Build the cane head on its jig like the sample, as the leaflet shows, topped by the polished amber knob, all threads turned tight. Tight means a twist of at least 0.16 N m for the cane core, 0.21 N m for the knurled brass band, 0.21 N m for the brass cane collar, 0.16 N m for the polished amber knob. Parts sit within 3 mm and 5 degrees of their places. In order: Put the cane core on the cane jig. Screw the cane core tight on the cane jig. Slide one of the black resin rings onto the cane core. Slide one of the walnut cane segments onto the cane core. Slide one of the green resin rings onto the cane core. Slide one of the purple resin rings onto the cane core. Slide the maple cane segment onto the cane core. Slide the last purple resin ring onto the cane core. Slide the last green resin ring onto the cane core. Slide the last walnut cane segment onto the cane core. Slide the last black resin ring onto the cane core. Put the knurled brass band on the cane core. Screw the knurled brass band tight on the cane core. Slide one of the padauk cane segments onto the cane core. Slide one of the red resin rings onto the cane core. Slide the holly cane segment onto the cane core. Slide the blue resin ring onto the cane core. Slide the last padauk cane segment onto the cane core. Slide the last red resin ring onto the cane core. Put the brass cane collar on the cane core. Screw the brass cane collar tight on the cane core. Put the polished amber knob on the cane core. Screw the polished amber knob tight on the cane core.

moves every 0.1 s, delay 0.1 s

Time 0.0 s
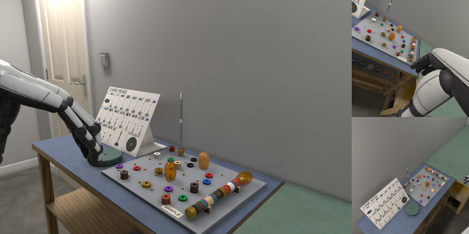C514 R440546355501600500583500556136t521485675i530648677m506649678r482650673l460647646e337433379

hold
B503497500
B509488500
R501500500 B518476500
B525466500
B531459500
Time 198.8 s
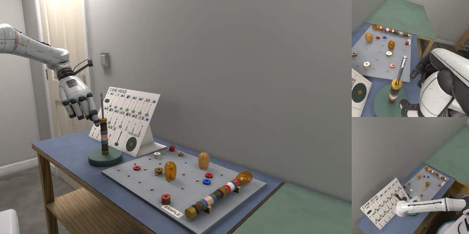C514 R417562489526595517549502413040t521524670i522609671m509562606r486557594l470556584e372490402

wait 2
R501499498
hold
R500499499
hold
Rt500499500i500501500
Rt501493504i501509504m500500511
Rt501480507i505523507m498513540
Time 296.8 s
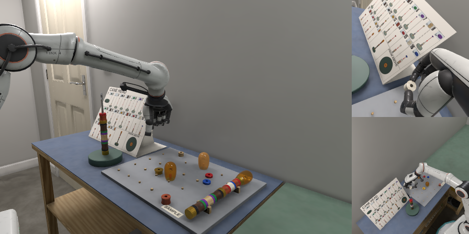C514 R470574495490600501505499600010t525543654i525587656m509562593r486558582l469558575e401495396

R468445500
R469446500499499501500m500502498r499502499
R469446500
R469447500
R469452500
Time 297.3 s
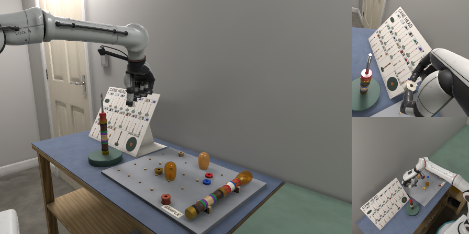C514 R453544495490600501504500600011t525543654i525587656m509564589r486560580l469559573e389489389

R467466500
R465481500
R467495500
R474503500
R486504499
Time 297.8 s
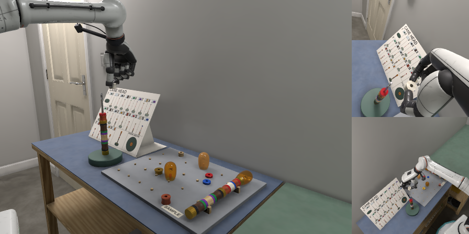C514 R435529494490599500504500600011t525543654i525587656m509564589r485560580l469559573e380486383

hold
hold
hold
R491500500499500501500
R483501500498500501500
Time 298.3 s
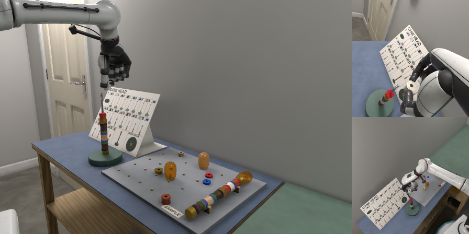C514 R432530494489599500504500600011t525543654i525587656m509564589r485560580l469559573e378486382

R484501499
R489502499
R495502499
R498503499
R500505499
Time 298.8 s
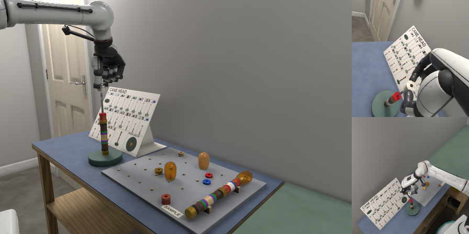C514 R425532495489599498504502600011t525543654i525587656m509564589r485560580l469559573e376485380

R500508499
R500516499
R500525499
R500535499
R500540498
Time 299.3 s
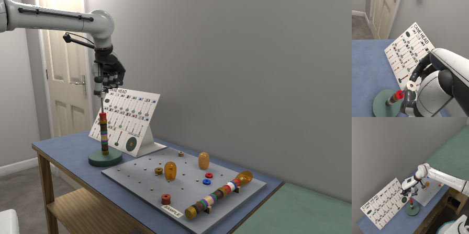C514 R425540495488599498504502600011t525543654i525587656m509564589r485560580l469559573e376485379

R500534498
R500521499
R500509499
hold
Rt501507498i500495499r500501499
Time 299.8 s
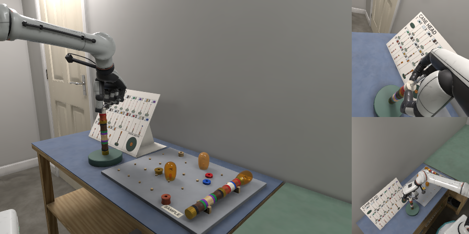C514 R425555495488599498504502600011t525543654i525586656m509564589r485560580l469559573e376485379

hold
Rt501505498i501496499
Rt500501499i500498499r500499500
Rt499499500i500500499
Rt500498500i500501499
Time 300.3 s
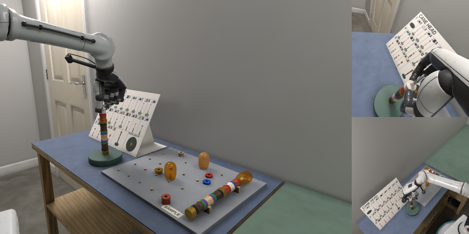C514 R425555495489599498504502600011t525543654i525586656m509564589r486561580l469559572e376485379

Rt500498500i500502500
Rt500497500i500503500
Rt499494501i499507500m500499503r500500502l500499502
Rt499495500i499508500m500499508r500499502
Rt500497500m500499508r500498508l501497507
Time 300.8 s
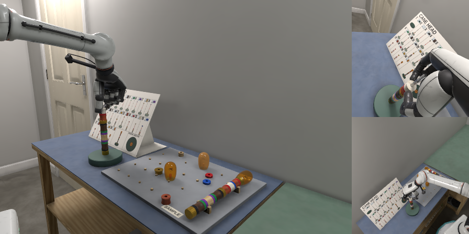C514 R425555495489599498504502600017t524539655i525591656m509564589r486560580l469559573e376485379

Rm500500509r500498506l501499505
Rm500500508l501499503
Rm500499507r500500503l501498504
R502499499r500500503l501498504
R513499497m500500502r500500503
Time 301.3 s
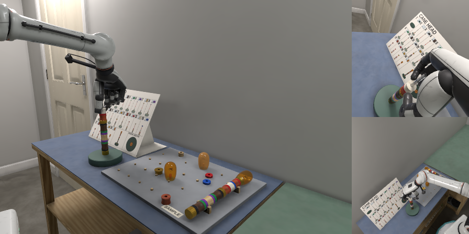C514 R425555495489599498504502600023t524536654i524597656m509562603r486558588l469556579e376485379

R528501494r500500503l500500502
R542506487500502500500r500500503l500501502
R550510480500505500500
R552513473500509500500
R550515469500513500500
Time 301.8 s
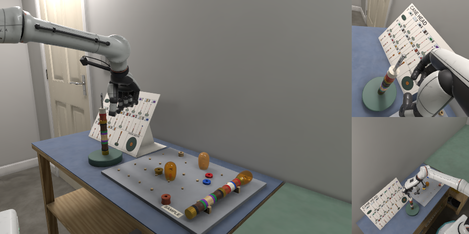C514 R443557490489599499507502600023t524536655i524597656m509562605r486558593l469555584e381486383

R549516467500515499500
R548517467500516498500
R549518467500518499500
R549517467500518499500
R549517467500518498500
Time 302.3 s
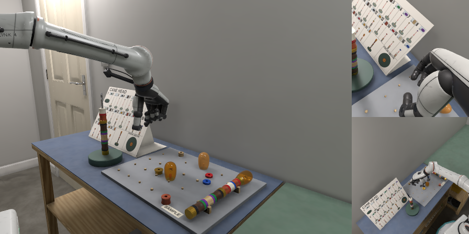C514 R471567474488599503536502593023t524536655i524597656m509562605r486558593l469556584e387487382

R549517467500519498500
R548517468499519498500
R548516468499518498500
R549516468499517497500
R549517468500516497500
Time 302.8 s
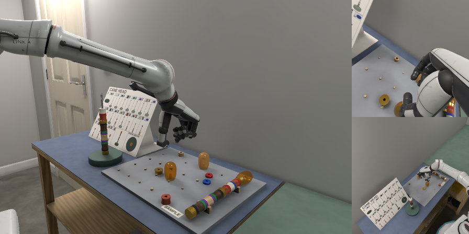C514 R499576457490599507565502576023t524536655i524597656m509562605r486558593l469556584e396490382

R547519469500514498500
R543522472499512498500
R532529479499508498500
R519533487
R509533494
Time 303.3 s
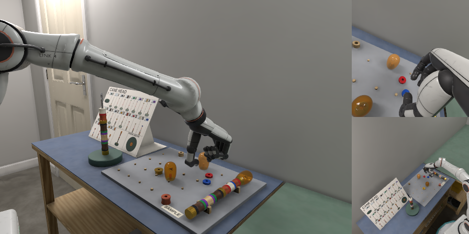C514 R524589442492599509581501559023t524536655i524597656m509562605r486558593l469556584e410496383

R502527498500501498500
R498515500
R498504501
R499499501
hold
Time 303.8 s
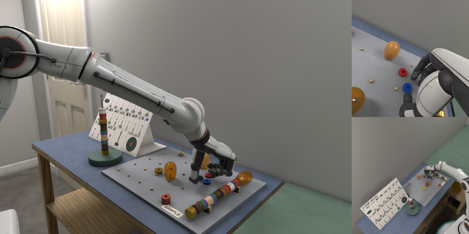C514 R526601441494599509582500558023t524536655i524597656m509562605r486558593l469556584e414498384

hold
hold
R499499500
R498499501
hold
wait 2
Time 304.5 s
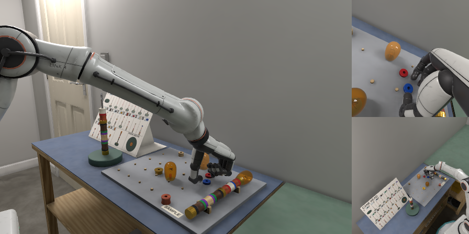C514 R526601441494599509582500558023t524536655i524597656m509562605r486558593l469556584e414498384

R500502498t500506500i500496501
R501505498
R501507498i500496500
R500506499i501495500
Rt500501500i501495500
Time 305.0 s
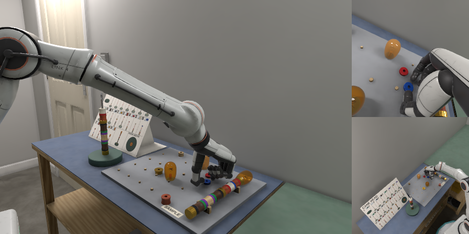C514 R527603441494599509582500558015t524541655i524593657m509562605r486558593l469556584e415499384

Rt500501500i501495500
R499499500t500503500i500495500
Rt500503500i500495500
Rt500504500i500495500
Rt500500499i500498499
R499499500t501503498i501497497m500500497r500500498l501500498
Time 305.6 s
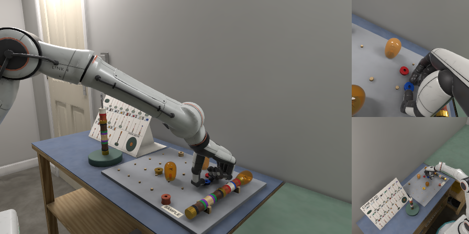C514 R527604441494599509582500558009t524543655i525586657m509562605r486558593l469556584e415499384

R499494500m500499495r500500496l501501496
R498487500t501505499i501496499r500500496
R495475502m500500495r500500496l501501496
R489465506500499500500t500506498i500495499m500500495r500500496l500501497
R477460513500496500500t500507498i501494498r500500496l500501497
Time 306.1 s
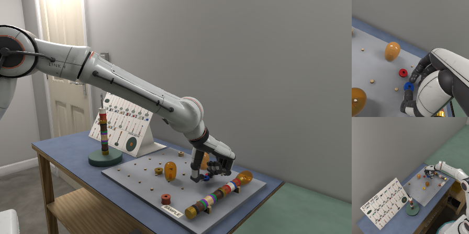C514 R526598441494599509582500558009t525543655i526585657m509561600r486558589l470557580e413497384

R466461520499492500500i501493497m500500496r500501496l500501497
R459463525499489501500t501507497m500500496r500501496l500501497
R456464526500487501500
R456465526500485501500t501508497m500501497r499501496l500501497
R455464527500483501500
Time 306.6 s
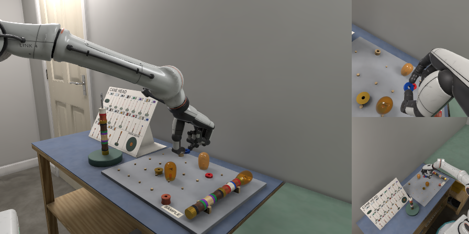C514 R507577452494600507572499569009t524543655i525585657m509562593r486559583l469558575e398490382

R454464528500482502500m500501497r499502498l500501498
R455465527500482502500
R455465527500482502500m500501498r500502499
R455464527501482502500
R455464527501482502500
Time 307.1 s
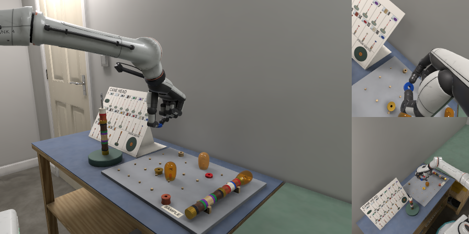C514 R482558466492600504546500589009t524544655i525585657m509563589r486560580l469559573e387487380

R456464527500483502500
R456465527500484502500
R455464527501485502500
R454465527501486502500
R456468526500488501500
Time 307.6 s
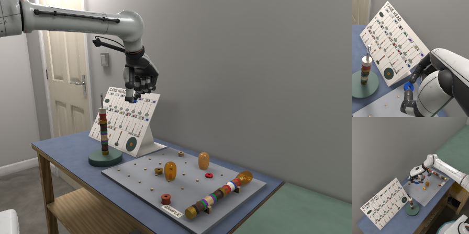C514 R457539480491600502517500599010t524544655i525585657m509564589r486561580l469559573e382486381

R458479525500492501500
R461490523500496502500
R468500519501498502500
R477505513
R488504506
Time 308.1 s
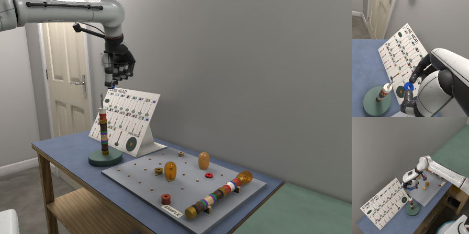C514 R435530493490600500503501600010t524544655i525585657m509564589r486561580l469559573e380486382

hold
R500499499
hold
hold
hold
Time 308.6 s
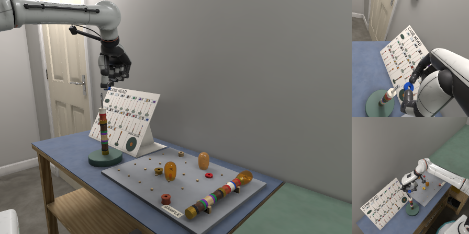C514 R431531495489599500503500600010t524544655i525585657m509564589r486561580l469559573e379486382

R501499498
hold
hold
hold
R492501500495500501500
R484502501491500502500
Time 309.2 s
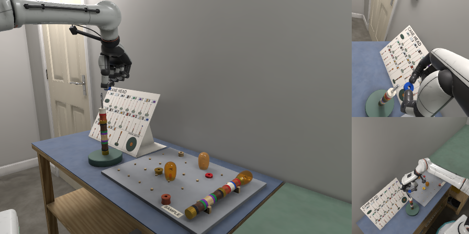C514 R431531495489599500503501600010t524544655i525585657m509564589r486561580l469559573e379486382

R484503501493500501500
R489503499
R494503498
R498503499
R500504499
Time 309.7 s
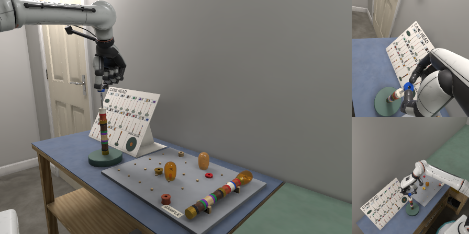C514 R425533495488599491503509600010t524544655i525585657m509564589r486561580l469559573e379486383

R500506499
R500512499
R500520499
R500527498
R500530498
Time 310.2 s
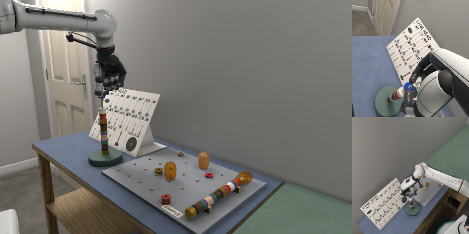C514 R425541495488599491503509600010t524544655i525585657m509564589r486561580l469559573e378486383

R500524498501500500500
R500516499
R500507499
hold
hold
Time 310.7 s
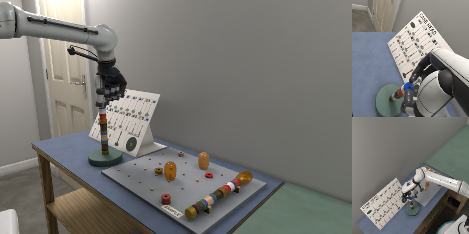C514 R425550495487599492503508600010t524544655i525585657m509564589r486561580l469559573e378486382

Rt500504498i500497499
Rt500499500i500499500
Ri500501500
Rt500498500i500502500
Rt500498500i500503500
Rt500497500i500503500
Rt500492501i499510500m500499506r500499502l501498503
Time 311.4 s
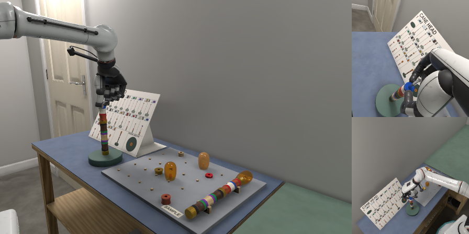C514 R425550495487599492503509600013t524541655i525587657m509564589r486561580l469559573e378486382

Rt499492501i498510500m500499508r500497509l500498504
Rt500496500m499501510r500499507l501497508
Rt500500499m499500509r500499504l501499504
Rt500502499m500499507r500500503
Rm500498506l500500502
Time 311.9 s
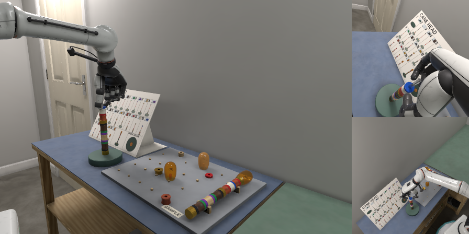C514 R425551495487599492503509600025t524534655i524598657m509563599r486559587l469556580e378486382

Rr500500503
Rr500500503l500500502
R507500497r500500503l501500502
R520500495l501500502
R531503488500501500500r500499502
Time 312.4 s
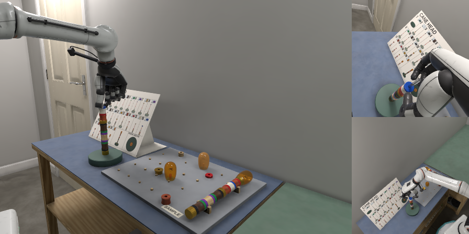C514 R426551495488599492503509600023t524536655i524598657m509561605r486558592l469556582e378486382

R538507476500502500500l500499502
R538512464501504500500
R535515455501507500500
R532517451501509499500l501500500
R531518450501510499500
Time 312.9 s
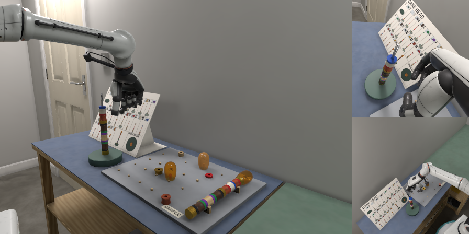C514 R446556481487599494510507599023t524536655i524598657m509561605r486557594l469555585e381486381

R531518450501511499500
R530517450500511499500
R530518450500511498500
R530518451500512498500
R530518451500512498500
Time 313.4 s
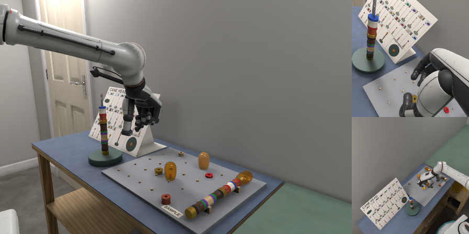C514 R464566454487599500530504595023t524536655i524598657m509561605r486557594l470555584e377485374

R531518451500511498500
R530518452500510498500
R531518451500510498500
R530519453500509499500
R527521457499508499500
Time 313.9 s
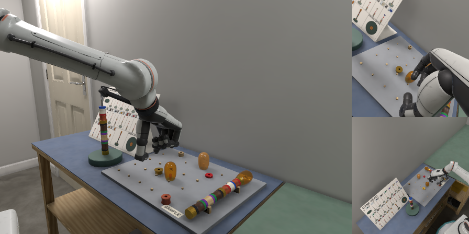C514 R482576428490599505550501587023t524536655i524598657m509561605r486557594l470555584e380485373

R522527465499506499500
R515534476
R507535488
R502531496
R500520500
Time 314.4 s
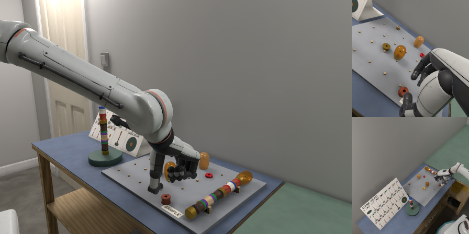C514 R493592411490599507557500582023t524536655i524598657m509561605r486557594l470555584e391487372

R499509501
hold
hold
R499499500500500499500
hold
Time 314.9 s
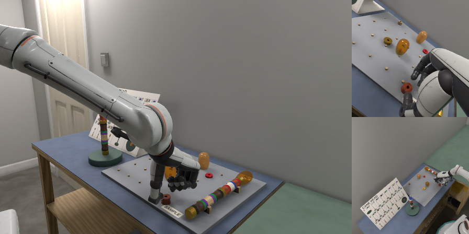C514 R494598411491599506557500582023t524536655i524598657m509561605r486557594l470555584e393488372

hold
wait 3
R500499501
hold
hold
hold
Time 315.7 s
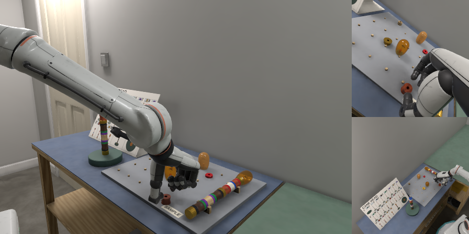C514 R494598412491599506557500582023t524536655i524598657m509561605r486557594l470555584e392488372

R498505499t501505500i501494500
R498510499
R498511500
R499509500t500502500i501494500
R499505500
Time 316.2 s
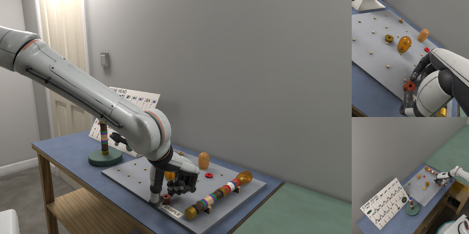C514 R493602412491599506557500582015t525540655i525592657m509561605r486557594l470555584e394488372

Rt499501500i500494500
Rt500503500i500494500
Rt500499499i500499499
Rt500501499i500498498m500500499r500500499
Rt500503498i501496497m500500496r500500496l500501497
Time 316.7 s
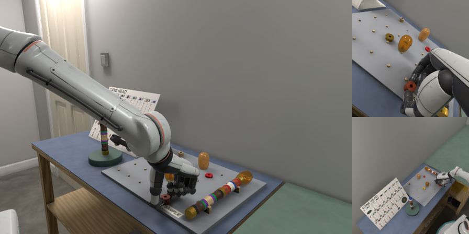C514 R493603412492599506557500582012t524541655i525587657m509561605r486557594l470555584e394488372

Rt501506498i501494497m500500495l501500496
R500494500i501495498m500500495r500500496l501501496
R499487500t501507498i501494498m500500495r500500496l501501496
R497477503m500500496r500500496
R494467508m500500496r500501496l500501497
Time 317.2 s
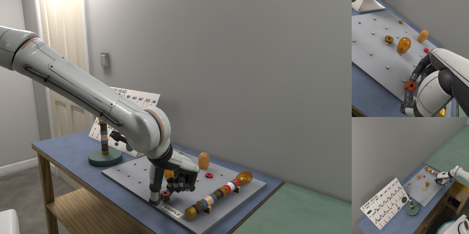C514 R493599412492599506557500582010t525542654i525586656m509561598r486557588l470557579e393488372

R486461519500498500500m500500496r500501496l500501497
R478460530500495500500
R474462537500493500500t500505499m500500496r499501496l500501497
R473465539500492501500
R471465541500491501500m500501497r499501497l500501497
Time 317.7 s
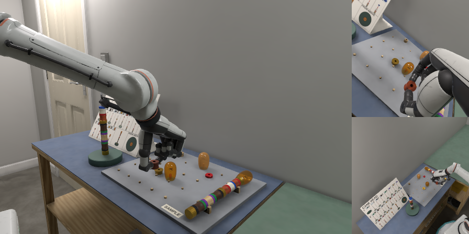C514 R483579426492600505551500586010t525542654i525586656m509562592r486559582l469558574e380485372

R471464541500490501500
R472464540501489501500t500506498m500502498r500502498
R472465540501489501500
R471465541501488501500
R471465541501488502500
